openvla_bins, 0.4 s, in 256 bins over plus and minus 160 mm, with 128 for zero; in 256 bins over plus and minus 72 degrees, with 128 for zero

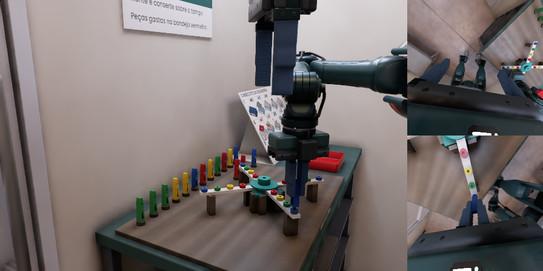R 190 112 664, 1 97 23, 97 -6 22, 11. L 83 -68 393, 1 97 23, 1 -23 97, 110. Base. Camera 387, -1 -97 -23

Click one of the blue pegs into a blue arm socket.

128 134 130 128 128 128 0 128 128 128 128 128 128 255 128 128 128
